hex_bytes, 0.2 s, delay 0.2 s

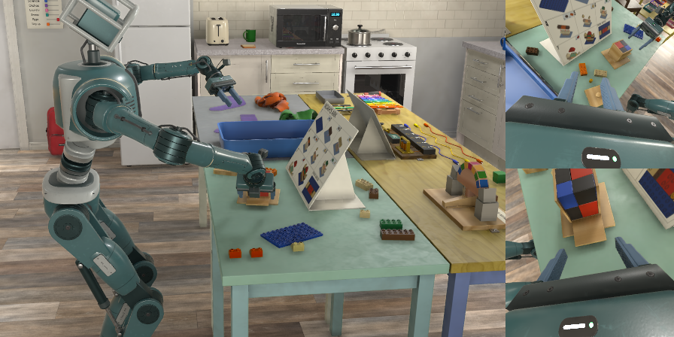R 19 736 1891, 6 70 71, 100 1 -9, 90. L -68 548 2378, 56 56 -60, -73 0 -68, 42. Base. Camera 797, 0 32 95, 100 -1 0

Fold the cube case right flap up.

7F58028E17FF7E57FE2868008008008008008009D6800800800
